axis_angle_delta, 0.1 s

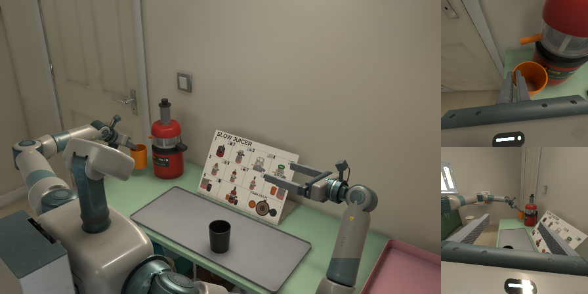R 616 -133 406, -3 100 -7, 99 2 -14, 128. L 681 775 141, 74 17 -65, 25 -97 2, 8. Camera -309 -742 1057, 65 61 -46, 69 -73 1

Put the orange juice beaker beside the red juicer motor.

right position: 0.0 0.0 0.0; rotation: 0.71 -0.55 0.44 0.1
left position: 3.2 2.8 -2.0; rotation: 0.10 0.00 1.00 5.5; gripper: 0.0
